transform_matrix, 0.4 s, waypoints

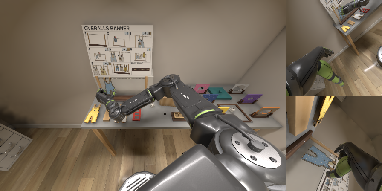R 621 -66 152, 88 -48 0, 48 88 0, 49, tips 15 2 124, 15 89 124, 6 44 75, -10 40 66, -21 39 60. L 328 484 239, 0 -1 -100, -81 58 -1, 96, tips 15 12 123, 21 -106 124, 4 -106 125, -13 -107 122, -28 -104 102. Base. Head -30 44. Camera 94 -37 563, 62 -36 -69, -49 -87 0
right matrix: 0.002 0.481 0.877 0.621 0.001 0.877 -0.481 -0.066 -1.000 0.001 0.001 0.152; gripper: 0.049; thumb: 0.015 0.002 0.124; index: 0.015 0.089 0.124; middle: 0.006 0.044 0.075; ring: -0.010 0.040 0.066; little: -0.021 0.039 0.060
left matrix: -0.584 -0.812 0.004 0.328 -0.812 0.584 -0.010 0.484 0.006 -0.009 -1.000 0.239; gripper: 0.096; thumb: 0.015 0.012 0.123; index: 0.021 -0.106 0.124; middle: 0.004 -0.106 0.125; ring: -0.013 -0.107 0.122; little: -0.028 -0.104 0.102
base: 0.000 0.000 0.000
head: -0.517 0.767

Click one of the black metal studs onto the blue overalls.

right matrix: -0.047 0.539 0.841 0.554 0.452 0.762 -0.463 -0.117 -0.891 0.358 -0.279 0.138; gripper: 0.022; thumb: 0.017 0.022 0.106; index: 0.017 0.069 0.108; ring: -0.010 0.040 0.067
left matrix: -0.584 -0.812 0.005 0.328 -0.812 0.584 -0.010 0.483 0.005 -0.009 -1.000 0.239
